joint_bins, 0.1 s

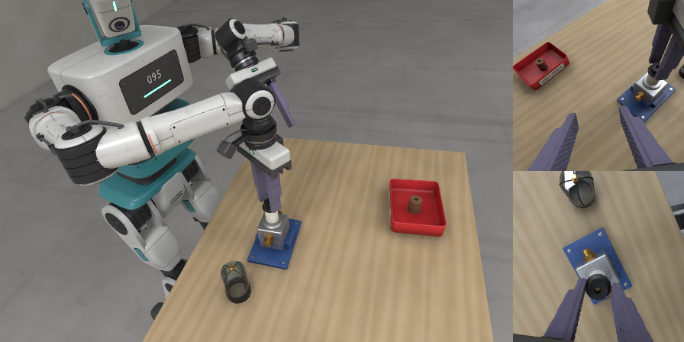R joints 101 21 -94 77 -80 92 -12, 527 -97 145, 0 0 -100, -93 38 0, 36. L joints 83 39 -64 131 -117 93 63, 463 78 219, 60 -24 -77, -37 -93 0, 58. Torso joints 360. Base. Camera 875 -568 713, -48 61 -63, 84 53 -13

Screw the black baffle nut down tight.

128 128 128 128 128 128 128 27 128 128 128 128 128 128 128 116 128 128 128 128
